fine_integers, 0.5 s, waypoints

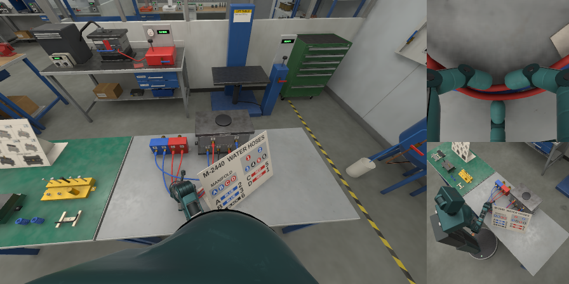R 316 219 9, 6 -8 -100, -36 -93 5, 26, tips 0 -16 137, 16 9 136, -26 15 136. Base. Camera 105 17 800, 61 14 -78, 22 -98 0
31601,21922,922,30205,-5644,1079,2638,0,-1632,13682,1551,895,13635,-2620,1513,13635,0,0,0

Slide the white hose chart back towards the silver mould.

31610,22337,2016,30203,-5623,1087,2156,0,-895,13594,1536,887,13620,-2568,1482,13673,6,0,2
